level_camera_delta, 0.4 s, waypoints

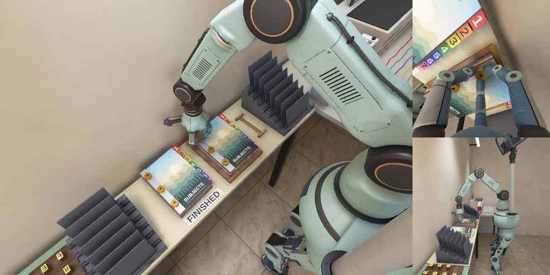R -78 732 510, 0 100 0, 30 0 95, 18, tips 0 -17 147, 14 8 146, -16 7 146. Base. Camera 803, -5 82 57, 100 6 0

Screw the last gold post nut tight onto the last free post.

R500499501501406500508t500497500i503502500m497502500 B500500500
